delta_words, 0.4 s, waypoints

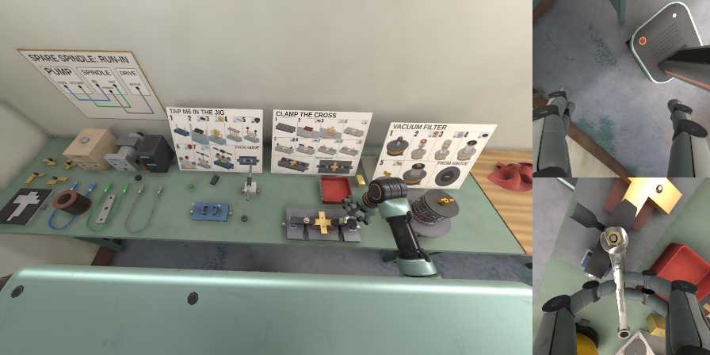R 346 680 266, 0 99 10, -54 -8 84, 8, tips 0 -14 130, 12 11 131, -12 10 131. L -328 777 -2, 0 100 0, 75 0 -67, 126, tips 0 75 145, 12 -74 147, -12 -74 147. Base. Camera 1609, 0 84 54, 100 0 0

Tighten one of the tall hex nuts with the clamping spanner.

R right 8 near 15 cw 16 close 8t500510494i500491495m500491494 L tipaway 0
